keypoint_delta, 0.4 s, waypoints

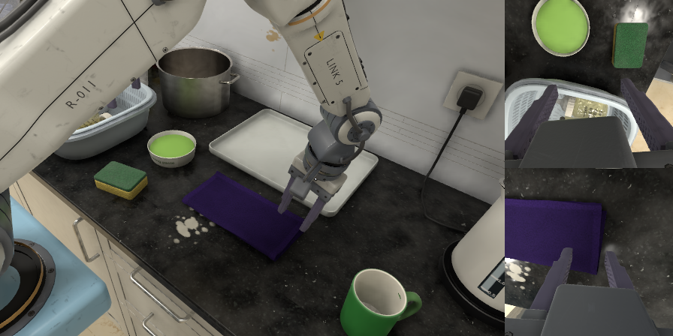R 110 484 452, -16 98 13, 76 21 -62, 41. L -246 379 685, 0 100 0, -30 0 -95, 80. Camera 561, 4 64 77, 100 -7 0

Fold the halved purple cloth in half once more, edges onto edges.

R500559504503501497504499498 L499500501500499499500500499
